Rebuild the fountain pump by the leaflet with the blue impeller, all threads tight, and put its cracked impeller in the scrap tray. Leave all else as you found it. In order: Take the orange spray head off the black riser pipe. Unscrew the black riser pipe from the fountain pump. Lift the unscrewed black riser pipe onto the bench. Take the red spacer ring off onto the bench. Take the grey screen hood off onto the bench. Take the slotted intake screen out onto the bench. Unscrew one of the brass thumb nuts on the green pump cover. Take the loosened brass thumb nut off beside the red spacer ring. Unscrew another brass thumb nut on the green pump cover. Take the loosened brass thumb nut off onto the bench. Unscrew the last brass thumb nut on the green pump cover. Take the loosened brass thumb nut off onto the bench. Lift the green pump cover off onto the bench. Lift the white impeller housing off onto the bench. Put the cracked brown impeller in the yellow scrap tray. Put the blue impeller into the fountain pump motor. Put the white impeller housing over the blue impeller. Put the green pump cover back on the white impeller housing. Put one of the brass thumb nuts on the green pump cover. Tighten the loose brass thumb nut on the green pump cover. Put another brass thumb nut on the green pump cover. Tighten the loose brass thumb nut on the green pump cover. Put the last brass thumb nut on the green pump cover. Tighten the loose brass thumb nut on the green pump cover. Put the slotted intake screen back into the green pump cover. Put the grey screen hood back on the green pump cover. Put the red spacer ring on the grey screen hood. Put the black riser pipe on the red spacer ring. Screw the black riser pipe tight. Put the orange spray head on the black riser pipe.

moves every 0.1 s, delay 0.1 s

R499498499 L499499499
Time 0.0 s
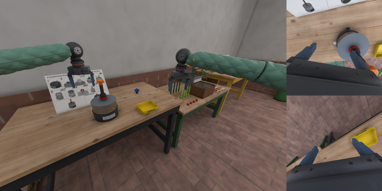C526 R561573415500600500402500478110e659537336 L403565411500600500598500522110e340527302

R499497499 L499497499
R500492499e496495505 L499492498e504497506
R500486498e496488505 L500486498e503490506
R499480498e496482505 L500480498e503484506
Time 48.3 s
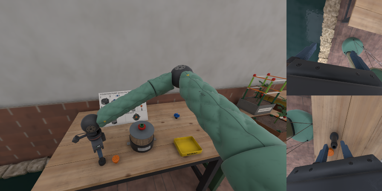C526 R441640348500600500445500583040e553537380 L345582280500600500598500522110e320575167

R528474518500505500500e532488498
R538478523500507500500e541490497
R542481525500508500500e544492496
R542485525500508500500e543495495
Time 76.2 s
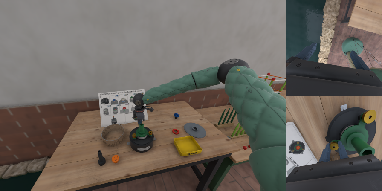C526 R496639401500600500519500402025e606530371 L344581280500600500598500522110e320575167

R501499500500452500500
R501499500500446500500
R501499500500446500500e501508502
R501499500500446500500
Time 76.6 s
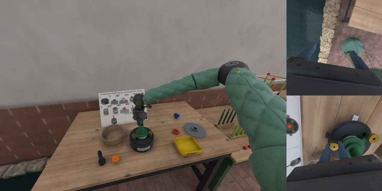C526 R496639401500600500575500433025e608533371 L344582280500600500598500522110e320575167

R501499500500445500500
R501498500500446500500e497509503
R500498500500446500500
R500499500500447500500e497507503
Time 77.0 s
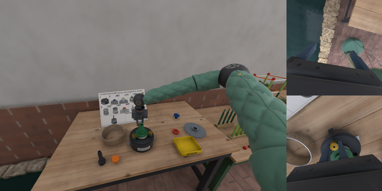C526 R496639401500600500600500509025e609536371 L344581280500600500598500522110e320575167

R500499500500446500500
R500499500500446500500e499506502
R500498500500445500500
R500498500500446500500
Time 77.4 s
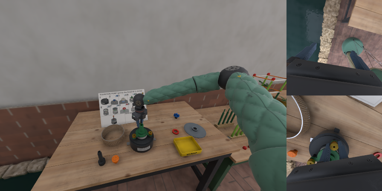C526 R496639401500600500562500579025e610538372 L344582280500600500598500522110e319576167

R500498500500447501500e498507502
R500498499500445501500
R500498499500447500500
R500498499500446500500e496507503
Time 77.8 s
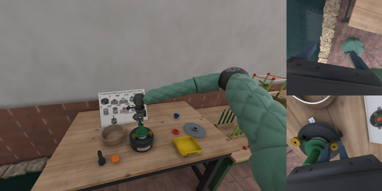C526 R496639401500600500485500599025e611540372 L344581280500600500598500522110e320575167

R500497499499445500500
R500497499499446500500e495505503
R500497499499446500500
R500497499500446500500e497504502
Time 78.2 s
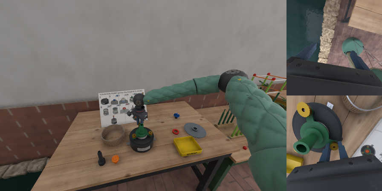C526 R496639401500600500417500556025e612542372 L344582280500600500598500522110e320576166

R500496499500446500500
R500496499500446500500
R501496499500446500500e496504502
R501496499500447500500e495501502
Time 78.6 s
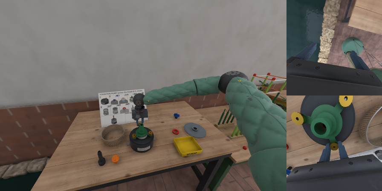C526 R496639401500600500403500477025e612544371 L344582280500600500598500522110e320576166

R501496499500460500500
R501496499500481500500
hold
hold
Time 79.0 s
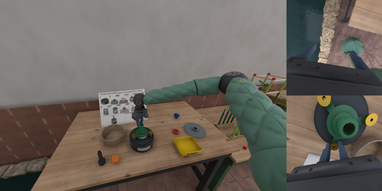C526 R496639401500600500430500429025e613545371 L344581280500600500598500522110e320576166

R501496499500500500511
hold
R501496499
hold
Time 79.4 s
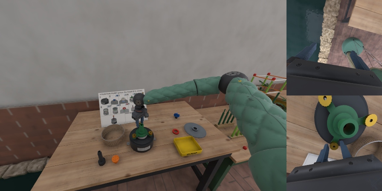C526 R496638401500600500431500428036e613544371 L344581280500600500598500522110e320576166

R501500500500504500500
R501500500500523500500
R501499499500543500500e495499502
R501499498500552500500
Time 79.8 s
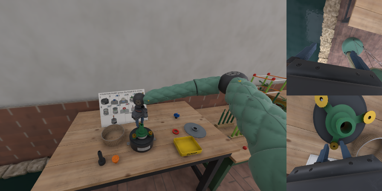C526 R496638402500600500426500433036e613545372 L344582280500600500598500522110e320575167

R501498499500553500500e495498502
R502499499500552500500
R501499499500553500500e494498502
R501500499500554500500
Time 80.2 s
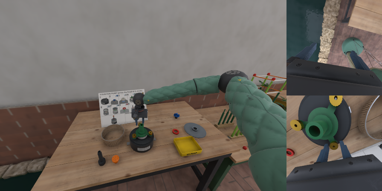C526 R496638401501600500401501514036e612543372 L344582280500600500598500522110e320576167

R501499500500553500500e494497502
R501499499500554501500
R501498499500553501500e496497501
R502499499500553500500
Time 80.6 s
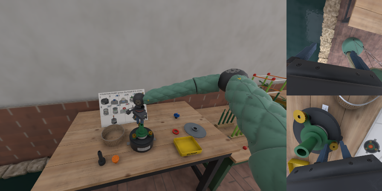C526 R496638401500600499443500582036e612541372 L344582280500600500598500522110e320575167

R501498499500553500500
R500499499500553500500e494496502
R501499500500553500500
R501499500500553500500
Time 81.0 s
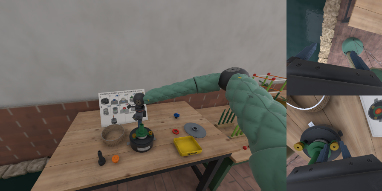C526 R496638401500600499521501598036e611539371 L344581280500600500598500522110e320575167

R502499499500553500500e493498502
R502499499501553500500
R501498499501554500500e491494502
R501499499500554500500
